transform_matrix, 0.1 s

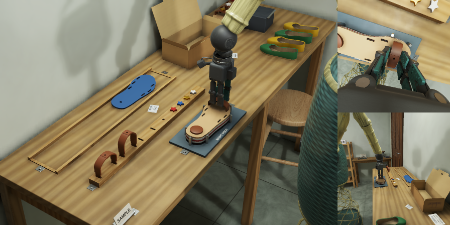R 538 -246 84, 0 0 -100, -13 -99 0, 30. Base. Camera 41 1175 1080, 36 -73 -58, -90 -44 0
matrix: 0.992 -0.128 -0.001 0.538 -0.128 -0.992 -0.002 -0.246 -0.001 0.003 -1.000 0.084; gripper: 0.030
base: 0.000 0.000 0.000

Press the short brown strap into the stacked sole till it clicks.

matrix: 0.991 -0.135 -0.003 0.539 -0.135 -0.991 -0.001 -0.245 -0.003 0.002 -1.000 0.084; gripper: 0.038
